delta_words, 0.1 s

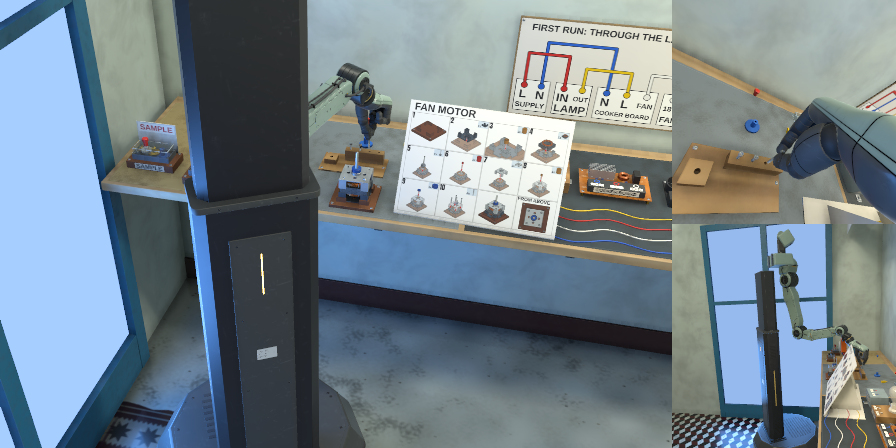R 109 1078 1959, 3 100 5, 54 -6 84, 0, tips 20 46 148, 22 65 149, 8 53 78, -13 50 69. Base. Camera 1183, 1 58 81, 100 -1 0

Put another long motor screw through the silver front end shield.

R left 8 up 39 near 19 ccw 2 tipleft 1t501506498i501496499m500500500r500502499 B500500500
